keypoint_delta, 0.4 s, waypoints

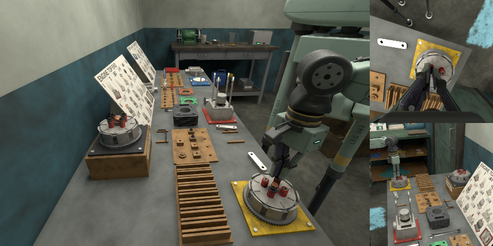R 243 325 316, 0 100 0, 38 0 -92, 5. Base. Camera 431, 0 51 86, 100 -1 0

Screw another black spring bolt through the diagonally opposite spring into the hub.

R500500500496500509504500491 B500500500
